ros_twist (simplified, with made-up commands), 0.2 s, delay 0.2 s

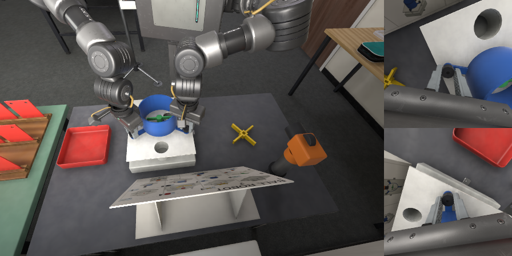R 582 -82 127, -1 0 -100, -53 -85 0, 25. L 523 108 128, 0 0 -100, -26 -96 0, 27. Base. Camera 907 162 667, -58 -5 -81, -15 99 5

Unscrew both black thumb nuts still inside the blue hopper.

right_twist: {linear: {x: 0.000, y: 0.000, z: 0.000}, angular: {x: 0.00, y: -0.02, z: 2.02}}
right_gripper: {position: 0.000}
left_twist: {linear: {x: 0.000, y: 0.000, z: 0.000}, angular: {x: 0.01, y: -0.01, z: 2.08}}
left_gripper: {position: 0.000}
cmd_vel: {linear: {x: 0.000, y: 0.000}, angular: {z: 0.00}}
